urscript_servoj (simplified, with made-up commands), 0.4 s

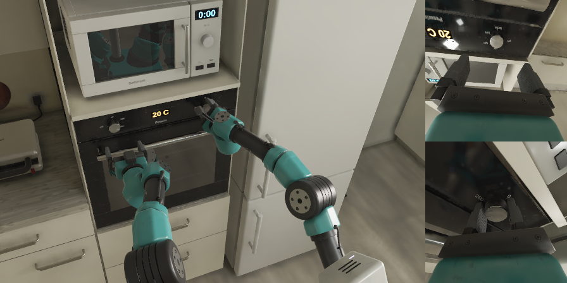R joints -12 49 49 57 -19 50, 943 -175 1239, 100 -6 1, -4 -58 81, 41. L joints -15 35 80 27 -27 -48, 842 170 1239, 100 -6 0, 6 100 6, 94. Camera -184 407 2201, 66 -36 -66, -45 -89 4
right: servoj([-0.2170, 0.8610, 0.8635, 0.9927, -0.3293, 0.8662])
right: rq_move(143)
left: servoj([-0.2632, 0.6127, 1.4037, 0.4732, -0.4670, -0.8323])
left: rq_move(0)

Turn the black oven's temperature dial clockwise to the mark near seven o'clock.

right: servoj([-0.2201, 0.8548, 0.8829, 0.9514, -0.3408, 0.9013])
right: rq_move(0)
